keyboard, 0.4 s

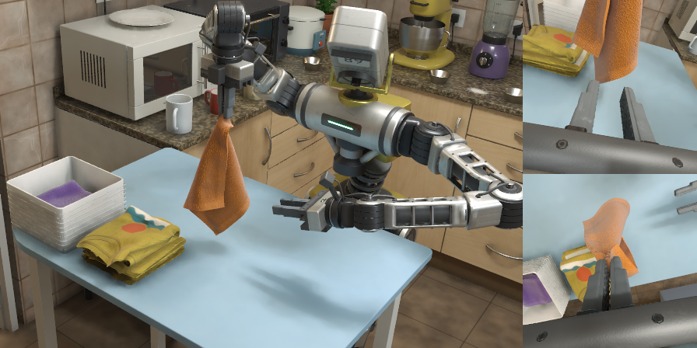R -46 555 1370, 0 100 1, 79 0 -62, 4. L 90 741 1290, -83 24 50, 51 0 86, 26. Base. Camera 906, 3 46 89, 100 -6 0

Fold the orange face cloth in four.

R> x1
